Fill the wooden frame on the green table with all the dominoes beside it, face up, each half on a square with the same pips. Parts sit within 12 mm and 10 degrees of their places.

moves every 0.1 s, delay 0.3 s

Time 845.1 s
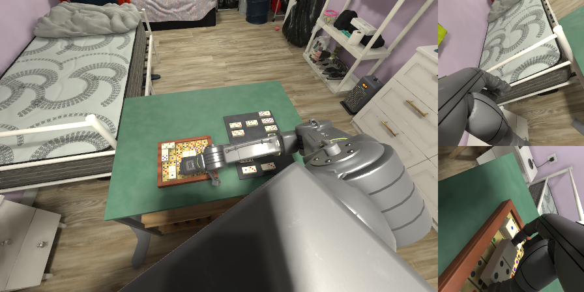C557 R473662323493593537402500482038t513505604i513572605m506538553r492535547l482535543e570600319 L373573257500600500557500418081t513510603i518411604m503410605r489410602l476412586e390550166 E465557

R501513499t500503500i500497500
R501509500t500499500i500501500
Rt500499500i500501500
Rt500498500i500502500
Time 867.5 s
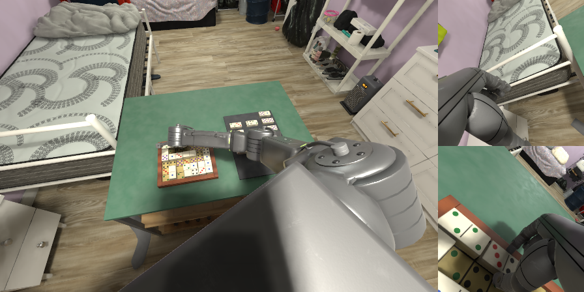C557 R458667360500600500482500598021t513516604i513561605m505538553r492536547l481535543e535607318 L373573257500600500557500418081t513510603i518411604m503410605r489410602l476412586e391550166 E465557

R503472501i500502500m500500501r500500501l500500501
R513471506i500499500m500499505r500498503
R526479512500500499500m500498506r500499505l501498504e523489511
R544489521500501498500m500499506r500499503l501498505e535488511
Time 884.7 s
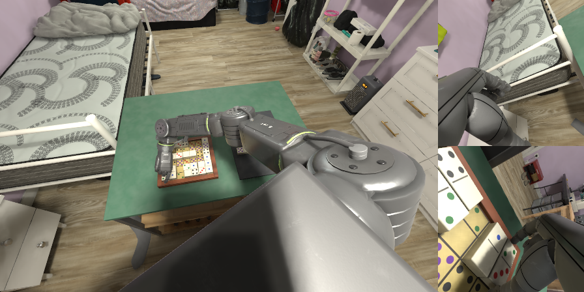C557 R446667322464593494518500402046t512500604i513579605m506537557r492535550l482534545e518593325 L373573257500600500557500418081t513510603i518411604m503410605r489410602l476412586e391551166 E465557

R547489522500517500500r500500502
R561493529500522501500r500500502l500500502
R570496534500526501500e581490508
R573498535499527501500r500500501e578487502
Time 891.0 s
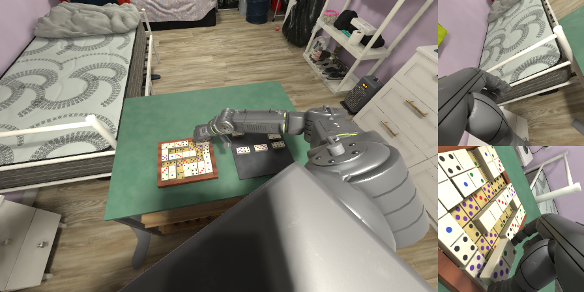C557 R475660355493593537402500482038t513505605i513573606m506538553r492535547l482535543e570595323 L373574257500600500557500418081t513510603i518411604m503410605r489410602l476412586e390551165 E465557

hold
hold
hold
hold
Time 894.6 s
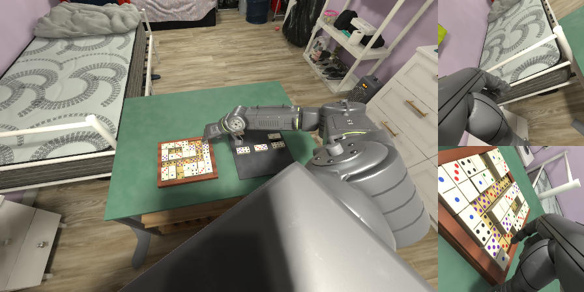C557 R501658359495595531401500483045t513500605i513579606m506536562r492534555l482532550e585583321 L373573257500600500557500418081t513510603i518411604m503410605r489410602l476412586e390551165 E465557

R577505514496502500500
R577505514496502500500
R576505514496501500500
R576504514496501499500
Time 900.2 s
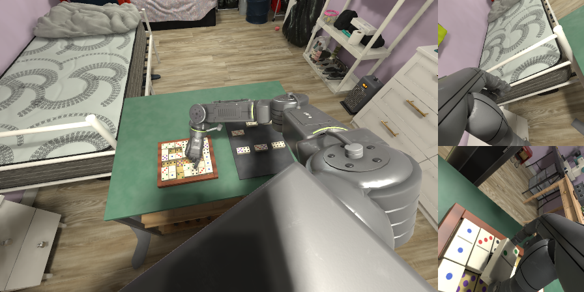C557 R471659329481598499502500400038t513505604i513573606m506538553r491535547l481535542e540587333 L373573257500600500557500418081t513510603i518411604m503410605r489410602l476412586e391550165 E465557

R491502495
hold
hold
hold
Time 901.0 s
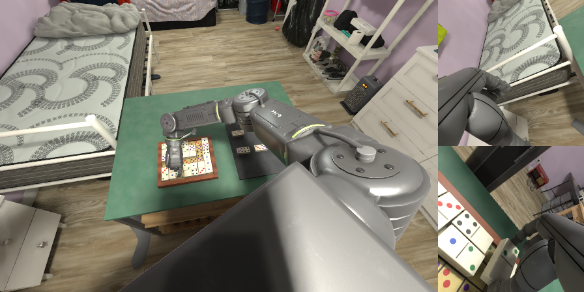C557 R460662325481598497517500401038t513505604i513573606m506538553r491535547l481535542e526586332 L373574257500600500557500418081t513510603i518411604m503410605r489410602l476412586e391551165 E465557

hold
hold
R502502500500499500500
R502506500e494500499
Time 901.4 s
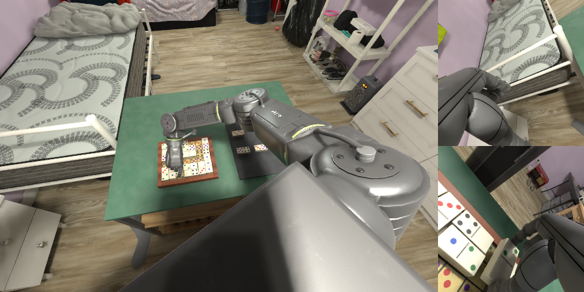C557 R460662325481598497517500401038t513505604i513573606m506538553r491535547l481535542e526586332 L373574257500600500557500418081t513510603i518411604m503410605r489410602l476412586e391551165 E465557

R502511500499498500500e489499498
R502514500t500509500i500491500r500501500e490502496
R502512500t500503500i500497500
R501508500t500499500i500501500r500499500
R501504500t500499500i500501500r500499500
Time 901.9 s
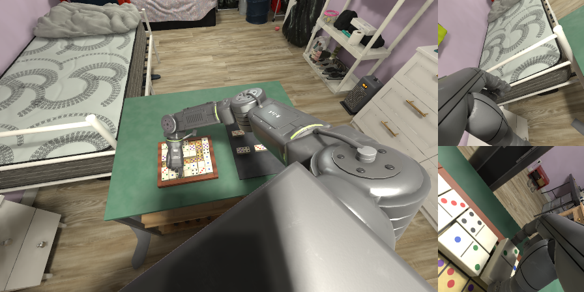C557 R461665325481598496519500402038t513505604i513573606m506538553r491535547l481535542e523586331 L373573257500600500557500418081t513510603i518411604m503410605r489410602l476412586e391551165 E465557

Rt500498500i500502500
Rt500498500i500502500
Rt500497500i500503500
Rt500497500m500499503r500500502l500500502
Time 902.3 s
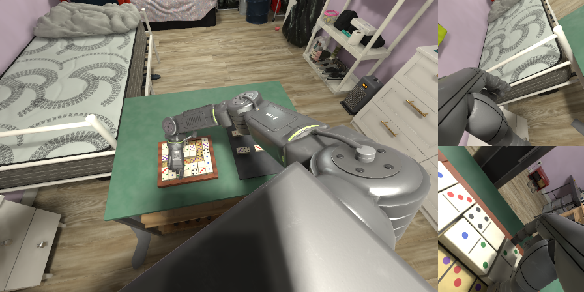C557 R461667325481598496519499402042t513503604i513576605m506538553r491535547l481535542e522587330 L373573257500600500557500418081t513510603i518411604m503410605r489410602l476412586e391551165 E465557

R502497499m500500505r500499503l500499503
R502484499i500501500m500500505r500499506l501498505
R504472500501501500500m500500505l500499503
R513471503501505499500m500499504l500500501
R527479508500511499500m500499504r500500502l500500501
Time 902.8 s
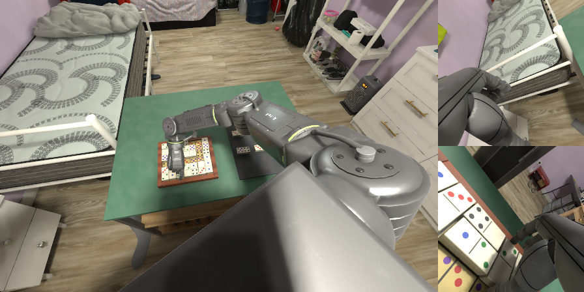C557 R461667325481598496519500402046t513500604i513578605m506538556r491534549l481534545e523586331 L373573257500600500557500418081t513510603i518411604m503410605r489410602l476412586e391551165 E465557

R547489514499519498500r500500502e555487513
R562493518499525497500e571486509
R572496521500529497500r500500501l501500501e577484504
R575498521499530497500r500500501l501500501e577485496
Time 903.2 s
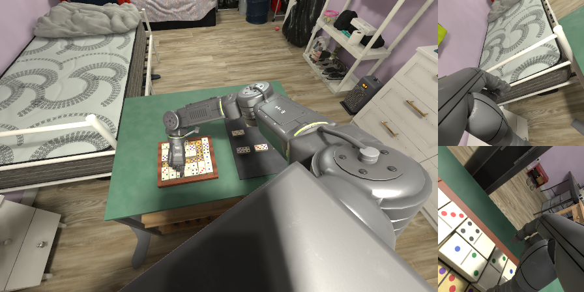C557 R466658327482598498511500401046t513500604i513579605m506537562r491534554l481533547e536581336 L373573257500600500557500418081t513510603i518411604m503410605r489410602l476412586e391551166 E465557

R575500522499530496500l500500501e572485490
R574501522498529496500l500500501e566484485
R574502522498529496500
R574502522498530497500
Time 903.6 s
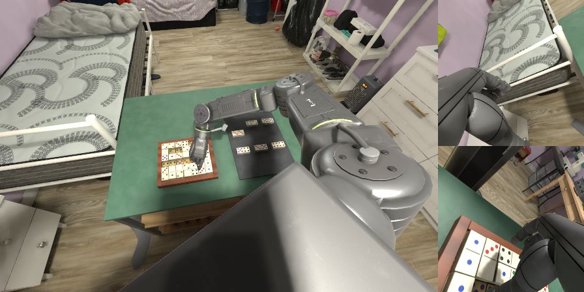C557 R490657334485599504477500403046t513500604i513579605m506537562r491534555l482533549e562576335 L373573257500600500557500418081t513510603i518411604m503410605r489410602l476412586e390551165 E465557

R574503522498530497500
R574504522498530497500
R574505523498530497500
R574506523498530497500
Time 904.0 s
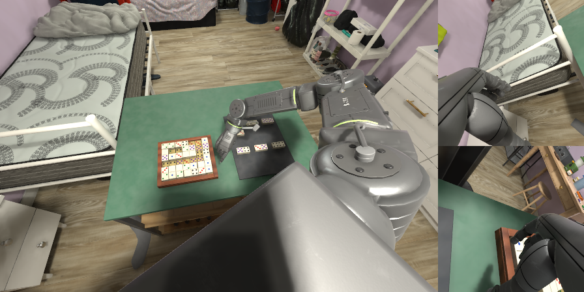C557 R519658343492600506440500420046t513500604i513579605m506537562r491534556l482533549e583570328 L373573257500600500557500418081t513510603i518411604m503410605r489410602l476412586e390550165 E465557

R574504523497530497500
R573504522497529498500
R570507521497528498500
R564512519498526499500
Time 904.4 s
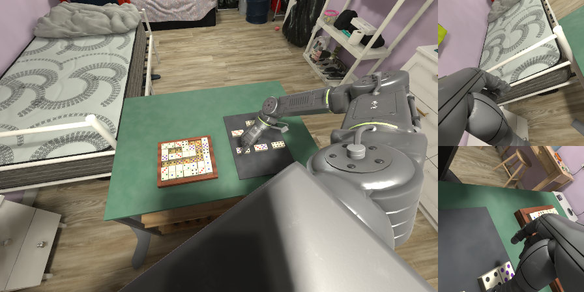C557 R544660351497600504416500446046t513500604i513579605m506537562r491534556l482533549e594566320 L373573257500600500557500418081t513510603i518411604m503410605r489410602l476412586e390550166 E465557

R553513516498521499500
R540512512499516499500
R523508507
R511504503500504499500
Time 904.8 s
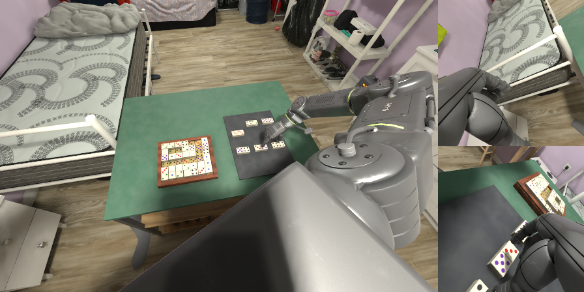C557 R565663358499600501404499473046t513500604i513579605m506537562r491534556l482533549e597566317 L373573257500600500557500418081t513510603i518411604m503410605r489410602l476412586e390550166 E465557

hold
R500499499
hold
hold
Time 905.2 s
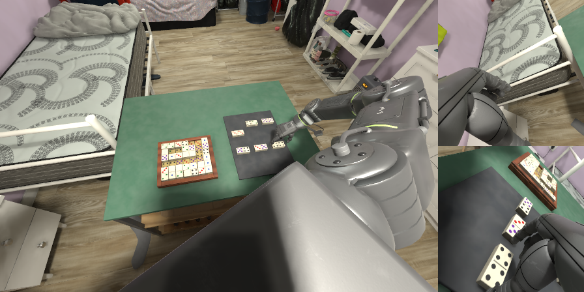C557 R573666360500600500401500483046t513500604i513579605m506537562r491534556l482533549e597568317 L373573257500600500557500418081t513510603i518411604m503410605r489410602l476412586e390550166 E465557

hold
R500500499
Re502503496
Re504506493
hold
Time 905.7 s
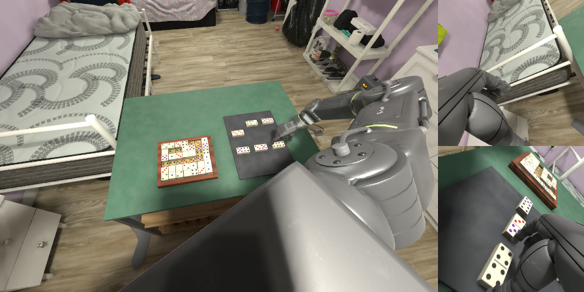C557 R573665360500600500401500483046t513500604i513579605m506537562r491534556l482533549e597568317 L373573257500600500557500418081t513510603i518411604m503410605r489410602l476412586e390550166 E465557

Re505508491
hold
Re505510490
Re504510491
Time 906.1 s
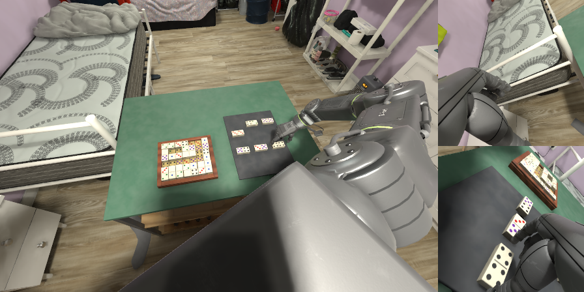C557 R573666360500600500401500483046t513500604i513579605m506537562r491534556l482533549e598569316 L373573257500600500557500418081t513510603i518411604m503410605r489410602l476412586e390550166 E465557

Re505512488
Re504512490
Re503512490
hold
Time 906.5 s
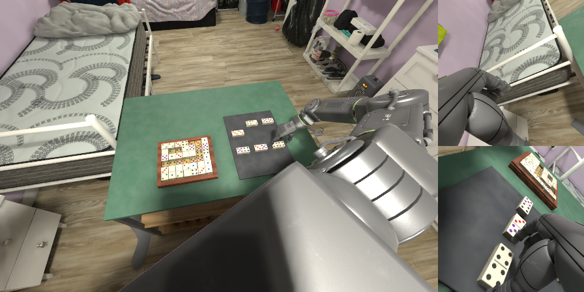C557 R573666360500600500401500483046t513500604i513579605m506537562r491534556l482533549e600573312 L373573257500600500557500418081t513510603i518411604m503410605r489410602l476412586e390550166 E465557

hold
hold
hold
R499502500
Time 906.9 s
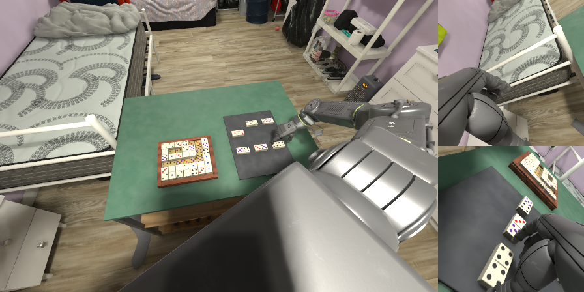C557 R573666360500600500401500483046t513500604i513579605m506537562r491534556l482533549e600576310 L373573258500600500557500418081t513510603i518411604m503410605r489410602l476412586e390550166 E465557

R497505501
R497509501
R498510500t500503500i500498500
R500509500t500505500i500496500
R500506499t500505500i500496500
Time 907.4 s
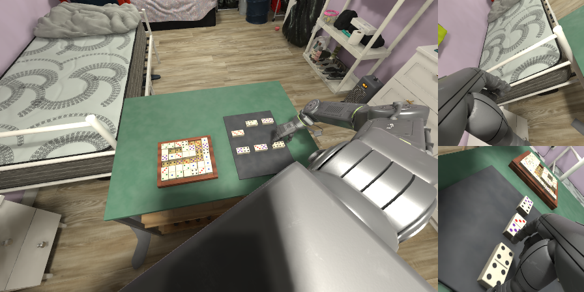C557 R572667361500600500401500483046t513500604i513579605m506537562r491534556l482533549e599578310 L373573258500600500557500418081t513510603i518411604m503410605r489410602l476412586e390550166 E465557

R500503499t500504500i500496500
Rt500504500i500496500
Rt500501500i500498500
Rt500506500i500494500m500500499r500500499
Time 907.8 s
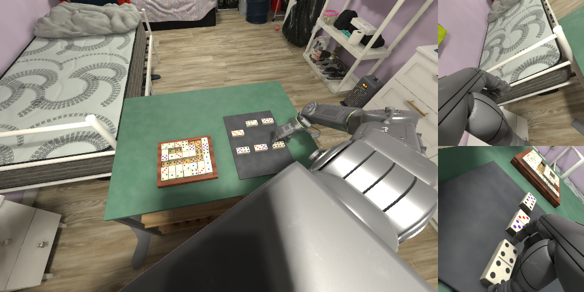C557 R572670361500600500401500483040t513504604i513575605m506537562r491534556l482533549e598581310 L373573257500600500557500418081t513510603i518411604m503410605r489410602l476412586e390550166 E465557

Rt501511500i501489500m500500497r500500497l500500498
Rt501512500i501488500l501500498
Rt501514500i501487500m500500497
Rm500500497r500500498l501501498
Rr500500498l500500498
Rm500500497r500500498l500500498
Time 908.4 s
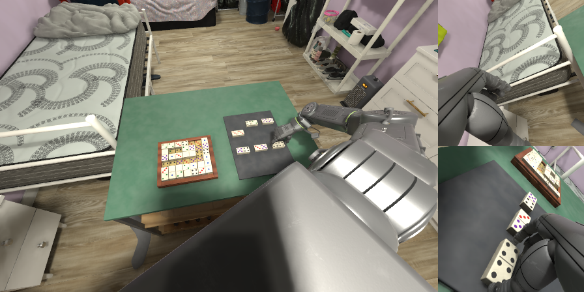C557 R572670361500600500401500483037t513506605i513573605m506537559r492534553l482533548e598581310 L373573258500600500557500418081t513510603i518411604m503410605r489410602l476412586e390550166 E465557

hold
Rm500500498r500500498l500500498
Rm500500498r500500498
R500500499
R500491499
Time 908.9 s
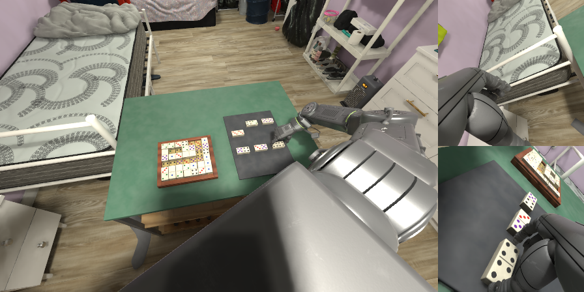C557 R572670361500600500401500483037t513506605i513573605m506537555r492533550l482534545e598581310 L373573258500600500557500418081t513510603i518411604m503410605r489410602l476412586e390550166 E465557

R500474499m500501499r500501499l500501499
R493466498
R481470495
R463481491
R446488488r500501499
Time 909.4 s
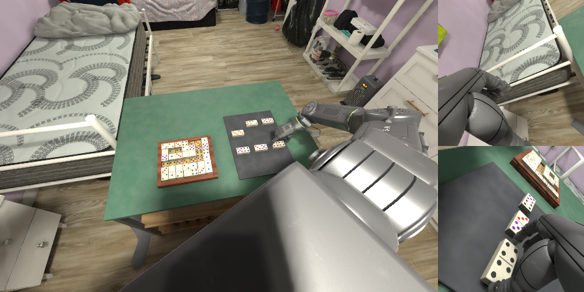C557 R572664361500600501401500483037t513506605i513574605m506538553r492534548l482534543e601574310 L373573257500600500557500418081t513510603i518411604m503410605r489410602l476412586e390550166 E465557

R434491485
R428493484
R426494483
R425495483
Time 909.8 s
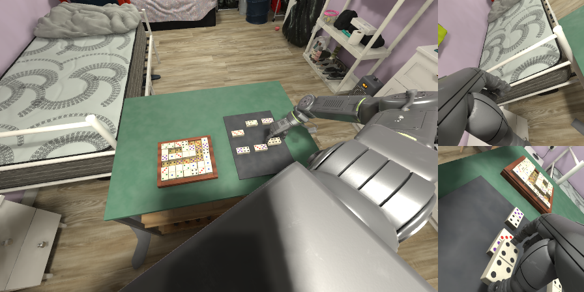C557 R559659358501600500401501483037t513506605i513574605m506538553r492535548l482535543e602569311 L373573258500600500557500418081t513510603i518411604m503410605r489410602l476412586e390550166 E465557

R425496484
R426497484
R426497484
R426498483
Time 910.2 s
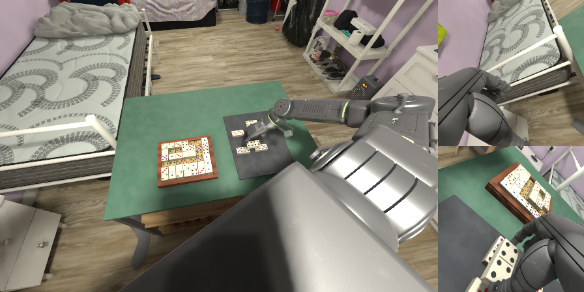C557 R533657352501600500401501483037t513506605i513574605m506538553r492535547l482535543e598577313 L373573257500600500557500418081t513510603i518411604m503410605r489410602l476412586e390550166 E465557

R426499483
R426500483
R426501484
R426501484
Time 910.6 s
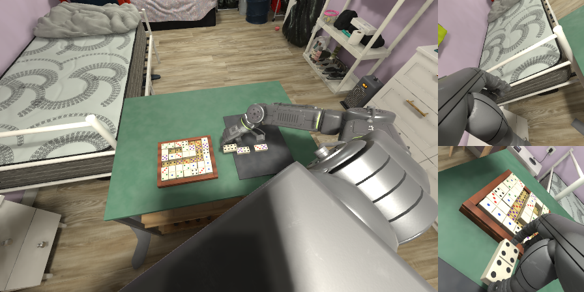C557 R508657347501600500401501483037t513506605i513574605m506538553r492535547l482535543e587589316 L373573257500600500557500418081t513510603i518411604m503410605r489410602l476412586e390550166 E465557

R427502484
R427503483
R429504484
R433505484
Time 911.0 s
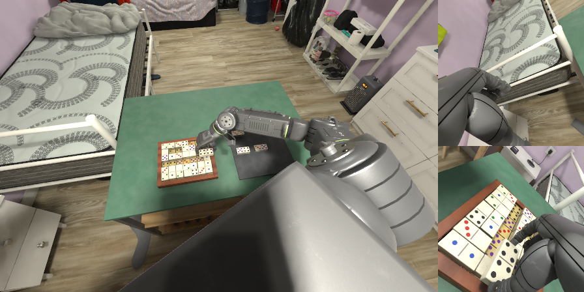C557 R482657341500600500401501483037t513506605i513574605m506538553r492535547l482535543e568601319 L373573257500600500557500418081t513510603i518411604m503410605r489410602l476412586e390550166 E465557

R442506487
R455508489
R470507493500499500500
R486505496
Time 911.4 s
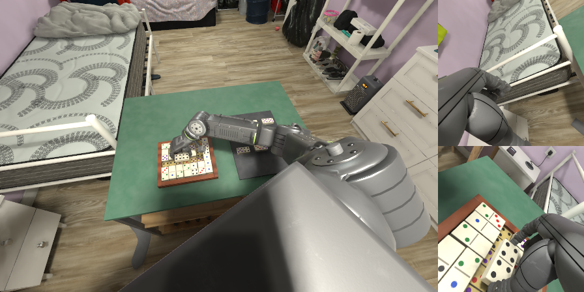C557 R457659336501600500401501483037t513506605i513574605m506538553r492535547l482535543e547607319 L373573257500600500557500418081t513510603i518411604m503410605r489410602l476412586e391551166 E465557

R496501499
hold
hold
hold
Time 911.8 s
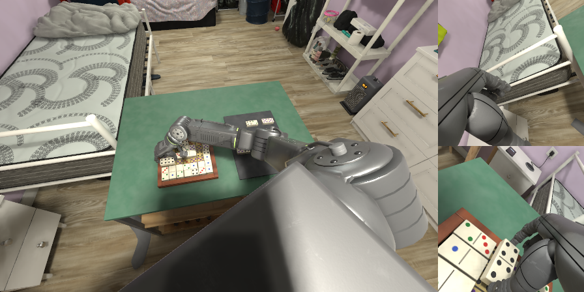C557 R447661334501600500402501482037t513506605i513574605m506538553r492535547l482535543e539608318 L373573257500600500557500418081t513510603i518411604m503410605r489410602l476412586e391551166 E465557

hold
hold
R502500500
R502500501
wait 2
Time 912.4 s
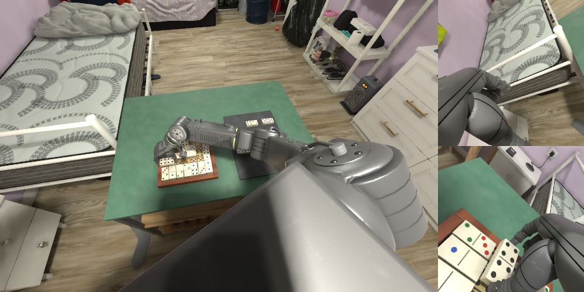C557 R447662334501600500402501482037t513506605i513574605m506538553r492535547l482535543e539608318 L373573257500600500557500418081t513510603i518411604m503410605r489410602l476412586e391551166 E465557

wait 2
R501501499501500501500
R502503500
R502504500501501500500
R502503500
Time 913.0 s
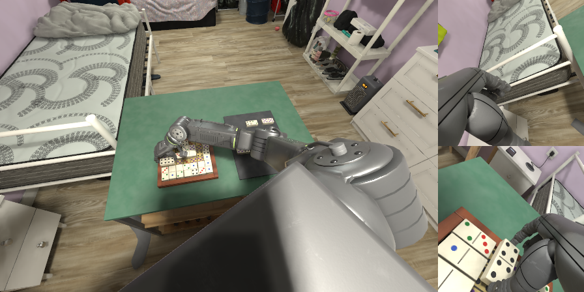C557 R447662334501600500402501482037t513506605i513574606m506538553r492535547l482535543e539608318 L373573257500600500557500418081t513510603i518411604m503410605r489410602l476412586e391551166 E465557

R501507500
R501512500t500509500i501490500r500501500
R501512500t500503500i500497500
R501508500t500499500i500501500r500499500
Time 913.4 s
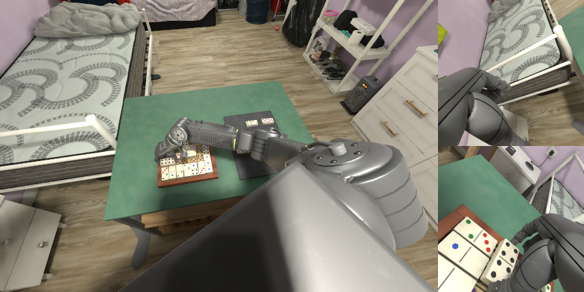C557 R447663334501600501401501483037t513506605i513574605m506538553r492535547l482535543e539608317 L373573257500600500557500418081t513510603i518411604m503410605r489410602l476412586e391551166 E465557

R501503499t500499500i500501500r500499500
Rt500498500i500502500
Rt500498500i500502500
Rt500497500i500503500
